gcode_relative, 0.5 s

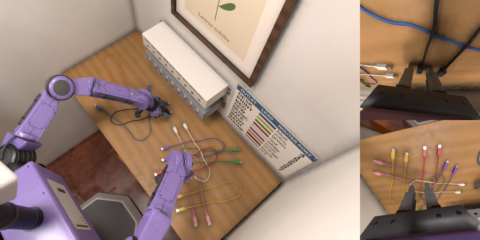R 519 -138 174, 11 0 -99, 0 100 0, 26. L 667 179 17, 43 -21 -88, 44 90 0, 34. Base. Camera 355 -303 1220, 26 31 -91, 78 -63 1

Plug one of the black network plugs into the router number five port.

T2 G91 G1 X-0.3 Y-0.1 Z1.3 A0.0 B0.0 C0.0 S0.0
